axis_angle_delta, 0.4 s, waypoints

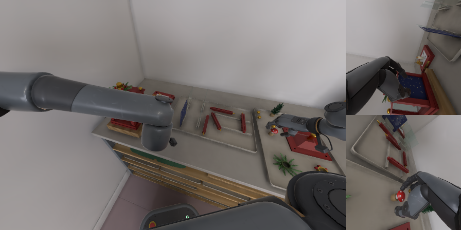R 373 -589 44, 23 -25 -94, 86 50 8, 29, tips 17 15 123, 26 77 125, 6 44 74, -13 40 66. L 497 33 163, 56 50 -66, -82 45 -35, 17, tips 17 -23 124, 25 -69 125, 6 -44 75, -13 -40 67. Base. Camera 129 -15 516, 68 -13 -72, -18 -98 0

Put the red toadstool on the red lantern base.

right position: 0.3 0.2 0.3; gripper: 2.9; thumb: 0.0 0.0 0.0; index: 0.0 0.0 0.0; middle: 0.0 0.0 -0.1; ring: 0.0 0.0 0.0
left position: 0.0 0.0 0.0; gripper: 1.7; thumb: 0.0 -0.1 -0.1; index: 0.0 0.0 0.0; middle: 0.0 0.0 0.0; ring: 0.0 0.1 0.0
